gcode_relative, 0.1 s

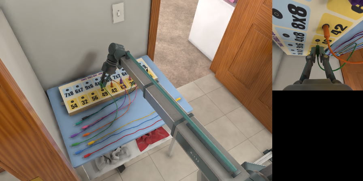R 721 -535 84, 29 50 -82, -87 50 0, 11. Base. Camera 378 222 1030, 11 -62 -78, -98 -20 2

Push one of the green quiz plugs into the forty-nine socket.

G91 G1 X0.0 Y0.0 Z0.0 A0.0 B0.0 C0.0 S0.0
